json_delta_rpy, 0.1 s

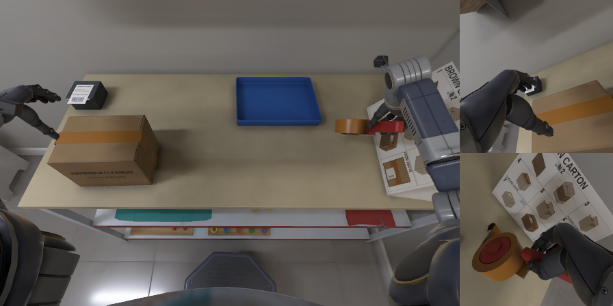R 549 -448 199, -1 16 -99, 21 -96 -16, 17, tips 15 29 124, 20 62 126, 4 60 125, -13 56 121, -27 56 109. L 449 469 319, 29 -10 -95, -93 -25 -26, 91, tips 15 6 125, 21 -100 125, 4 -100 125, -13 -100 122, -28 -99 105. Base. Head 2 59. Camera 102 2 741, 51 2 -86, 4 -100 0

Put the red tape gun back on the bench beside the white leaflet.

{"right": {"position": {"x": -11.8, "y": 0.0, "z": -11.2}, "grip": 0.02}, "left": {"position": {"x": 0.1, "y": 0.4, "z": -0.2}}}
